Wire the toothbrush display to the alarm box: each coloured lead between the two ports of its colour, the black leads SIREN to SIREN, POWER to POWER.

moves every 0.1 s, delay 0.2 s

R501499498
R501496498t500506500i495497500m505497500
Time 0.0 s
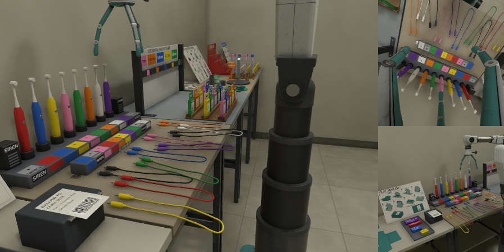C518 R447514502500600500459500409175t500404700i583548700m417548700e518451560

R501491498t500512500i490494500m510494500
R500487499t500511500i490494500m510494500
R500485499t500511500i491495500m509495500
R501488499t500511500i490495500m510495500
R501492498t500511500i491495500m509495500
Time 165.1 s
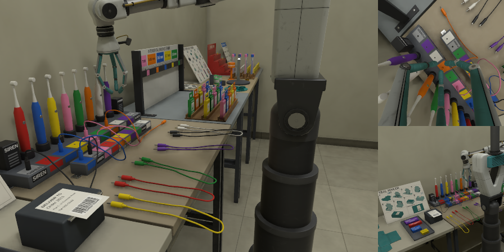C518 R437551529505597524503524403022t500482699i515509699m485509699e519463534

R551510520518514498500e523505511
R549517519518514498500
R544528517518513499500
R538539514517512499500
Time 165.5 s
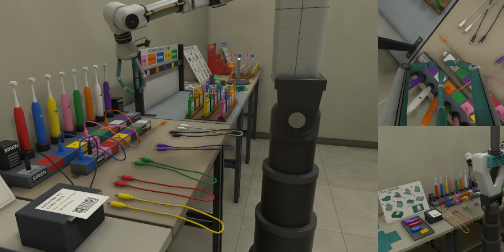C518 R453554537511591540489541410022t500482699i515509699m485509699e528464538

R529546510515510500500
R521547507513509501500
R514537504510506501500
R509525501507504501500
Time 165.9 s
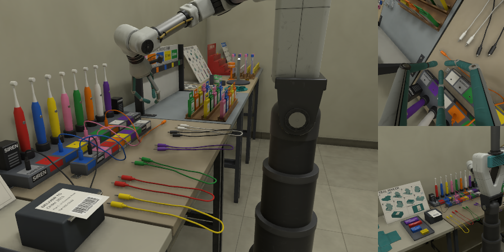C518 R465570543518581555477558422022t500482699i515509699m485509699e528472538

R505513500
Re498501499
hold
hold
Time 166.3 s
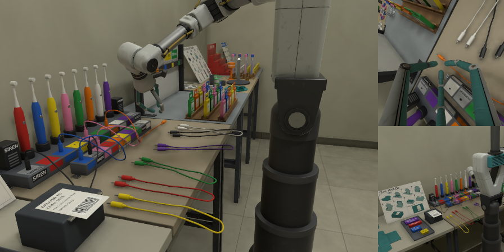C518 R467575544519579558475562425022t500482699i515509699m485509699e526476537

hold
R502502502
R503507506
R507516514500499500500
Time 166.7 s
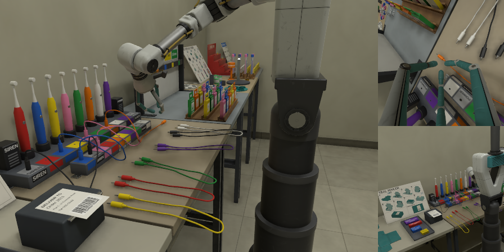C518 R467576544519579558475561425022t500482699i515509699m485509699e526475537

R509523520500498500500
R511527523
R510527523500498500500
R507522518
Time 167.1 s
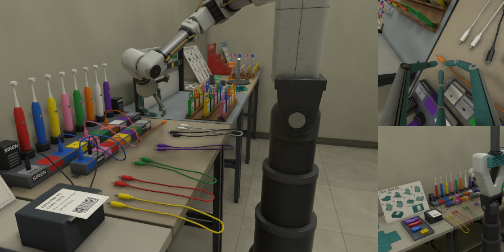C518 R469584551519579559476561425022t500482699i515509699m485509699e529478537

R506516512
R503511507
R503509504
hold
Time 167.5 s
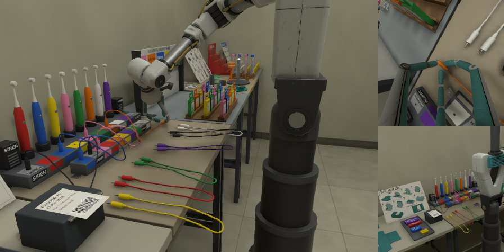C518 R471589556518579559477561424022t500482699i515509699m485509699e530481538

R501502500
hold
Rt500504500i496498500m504498500
hold
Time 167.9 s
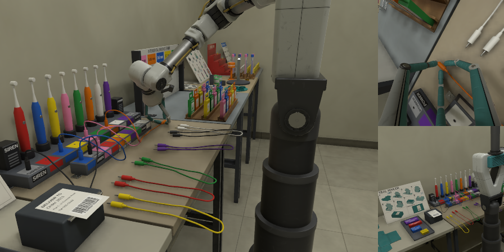C518 R471591556518579559477561424021t500483699i515508699m486508699e530482537

Rt500504500i496499500
Rt500502499i496499499m504498499
Rt500504499i494498498m506497498
Rt500504499i492497498m507496498
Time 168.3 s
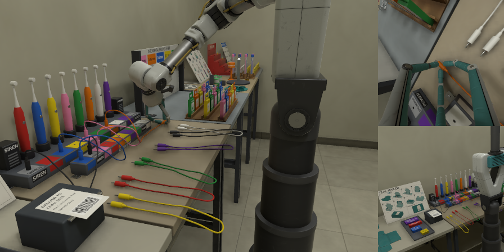C518 R471591556518579559477561424013t500487699i512506699m489506699e530482537

Ri493497498m507497498
hold
hold
Rm507499498
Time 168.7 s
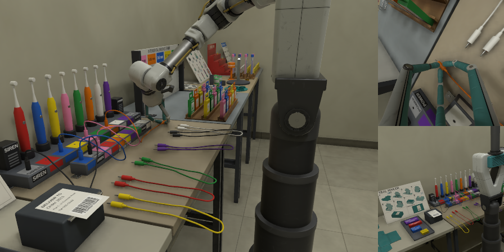C518 R471591556518579559477561424010t500490698i511505699m490504699e530482537

Ri493498498
hold
R500496499
R500491499
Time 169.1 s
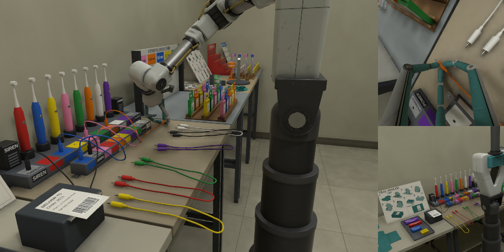C518 R471591556518579559477561424010t500490698i511505699m490504699e530482537

R501482499
R501470499i492498497e506486505
R501464497500497500500e510482507
R501465493500492500500m508499498
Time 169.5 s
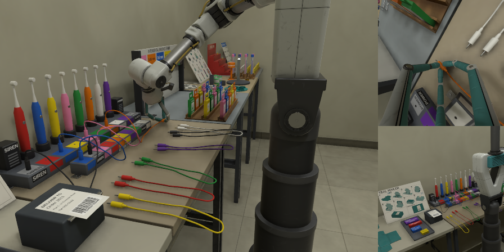C518 R471586556518579559477561424009t500490698i511505699m490504699e532480538

R501474489501487500500
R501485486501482500500
R500494484501479500500i492499498
R501499483501478500500
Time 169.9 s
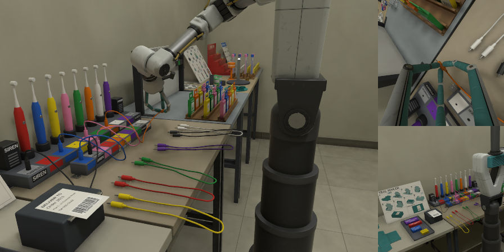C518 R470577554510579561487562422009t500490698i511505699m490504699e537475541

R501500483501477500500m508499497e523504506
R501499484500477500500e527507506
R501499484500477500500e527504506
R501499485500477500500e527504505
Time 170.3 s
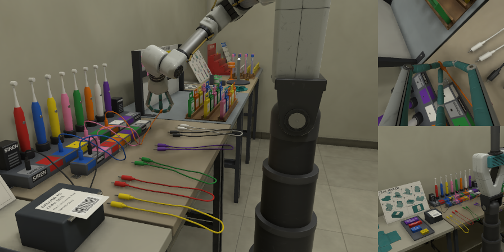C518 R469577548493578562509562422009t500491698i511506699m490504699e544476543

R501499485501477501500e527505504
R500499485501477501500m508500498e530506504
R501499485500477501500e530501504
R501499486500477500500e528499503
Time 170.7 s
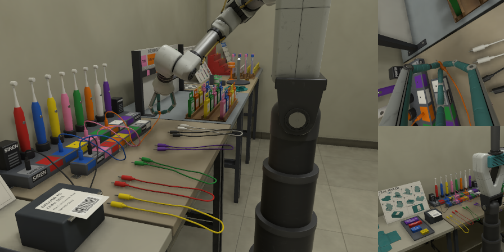C518 R468577543474578557532563429009t500491698i511506699m490505699e553477544

R500498486500477500500
R500499486501477500500
R500499486501477501500
R501499487500477501500i491498497e530500500
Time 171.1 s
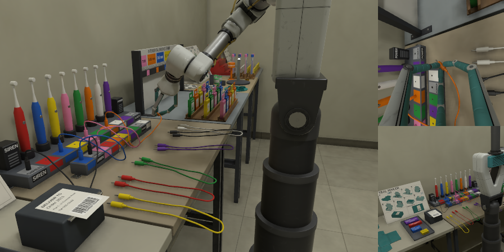C518 R467577538461578550548563439009t500491698i511506699m490505699e562477545

R500499486500477501500
R500499487500477501500t500499500
R499498486500477501500
R499499486500477500500t500501500i493497498m506497498
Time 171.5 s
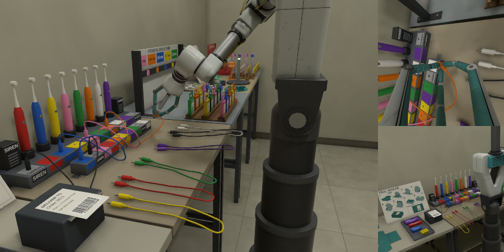C518 R466577533449577538562564454010t500491698i511506699m490505699e571476546

R496500487500479500500
R490503491500481500500
R485505495500486501500
R483506500500492501500t500501499i494498498m507499498
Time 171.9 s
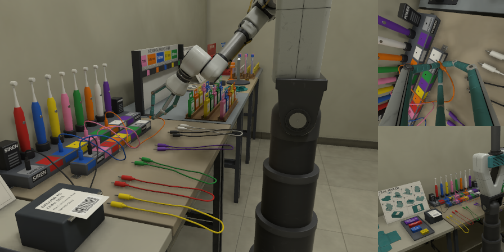C518 R464578528441577523572564472009t500491698i511505699m489504699e576475545

R486504501
hold
hold
Ri493498498
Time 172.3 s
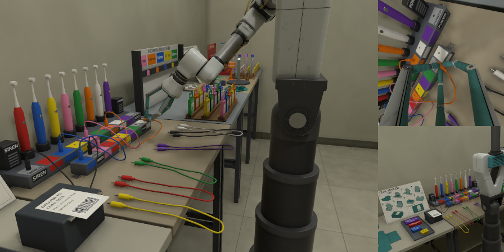C518 R459580528439577519573564477009t500491698i511505699m489504699e573476546

hold
hold
R498502500t500504499i488496496m512496496
R497505500t500507498i485494494m515495494
R497506500
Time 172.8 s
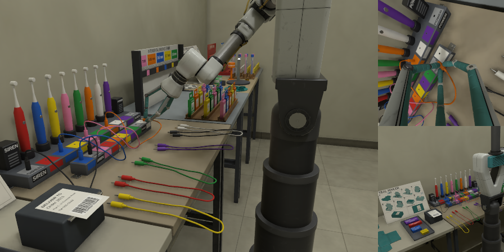C518 R458580528439577519573564477009t500491698i511505699m490504699e573476546

R498506499t500503499i489496496m511497496
R500504499t500499500i496499499m503500500
R501503499t500498501i501500500m499501501
R502503499t500497500i501501500m498502500
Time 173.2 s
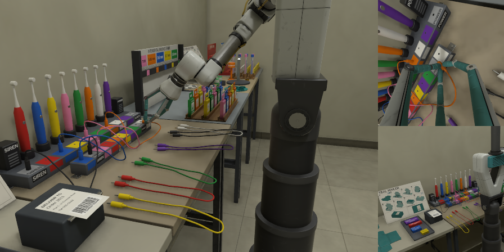C518 R457582529439577519573564477006t500494697i511505699m491503698e571477546

R502504499501500500500t500497500i502502500m498502500
R503505500502500504500t500497500i502502500m498502500
R504505500504500509500i501502500
R504505499504500513500m499501500
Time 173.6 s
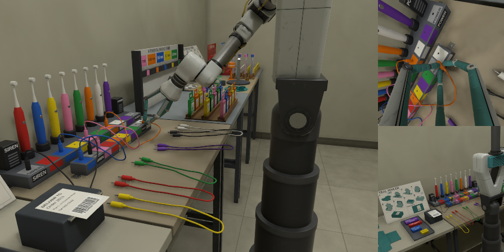C518 R458583528437575520572566478013t500489697i514506699m488504699e571477545

R504505499504500514500
R503504498503500510500
hold
hold
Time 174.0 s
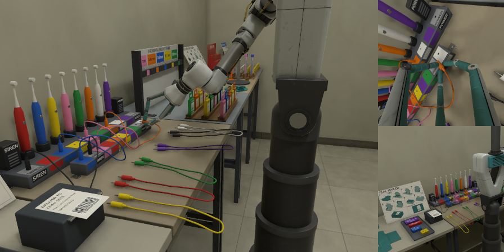C518 R458584529428565523563576481016t500487697i514507699m487505699e573481545

R500500499500500501500t500496502i497500500m502501501
Rt500498501i496499499m504500499
R500500500t500504499i491496497m509497497
hold
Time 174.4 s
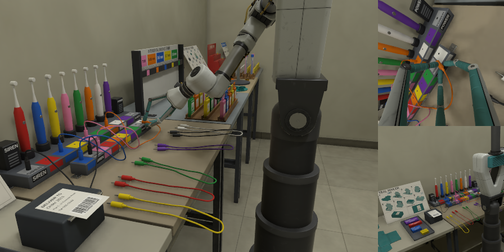C518 R458584528426563523560578481016t500483699i511507699m489506699e573481545

Rt500507499i493496498m507496498
Rt500507498i493495497m508495497
Rt500508498i491494497m509494497
Rt500509497i490494496m510494496
R500498499t500510497i488493495m511493495
